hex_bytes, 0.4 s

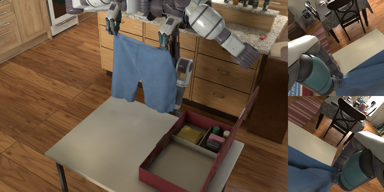R -157 812 1692, 6 100 0, -52 3 -85, 0, tips 21 51 152, 29 69 155, 6 65 154. L 121 812 1522, -3 100 6, 52 -3 85, 0, tips 22 -47 153, 31 -63 155, 7 -61 154. Base. Camera 1360, 1 60 80, 100 -1 0

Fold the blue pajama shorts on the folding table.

800800800800800800FFF800800800800800800800800800800800800800800800FFA800800800800800800800800800800800800
